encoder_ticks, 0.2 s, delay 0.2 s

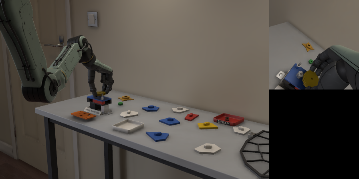R joints -29 19 95 -18 -79 26, 640 264 96, 3 0 -100, 100 2 3, 40, tips 20 25 148, 31 85 150, 8 84 149, -14 51 67. Torso joints 678. Camera -401 -961 499, 70 68 -24, 69 -72 -1
1713,2259,3129,1846,1153,2349,40,20,25,148,31,85,150,8,84,149,-14,51,67,678

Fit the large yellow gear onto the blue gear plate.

1713,2254,3113,1844,1173,2356,26,20,36,147,30,79,149,8,80,148,-14,51,67,678
